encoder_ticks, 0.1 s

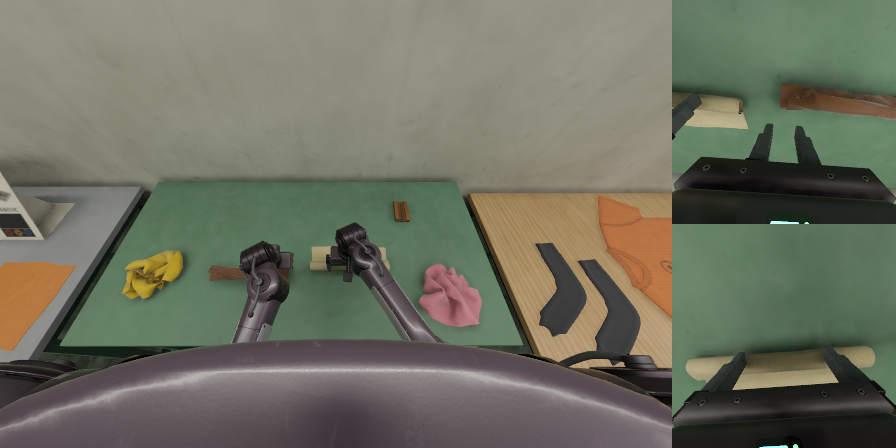R joints 4 -2 -27 86 0 -90 28, 428 -39 916, 0 0 -100, 0 100 0, 110. L joints -18 -4 -14 113 38 -71 -28, 423 178 974, 37 0 -93, -1 100 0, 30. Torso joints 944. Base. Head 0 56. Camera 124 1 1643, 56 0 -83, 0 -100 0
2089,2027,1737,3024,2044,1027,2363,110,1848,2008,1891,3336,2486,1238,1729,30,944,0,0,2048,2047,2686

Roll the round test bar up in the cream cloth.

2106,2019,1743,3002,2042,1030,2358,110,1850,2008,1892,3335,2486,1237,1729,30,944,0,0,2048,2047,2686
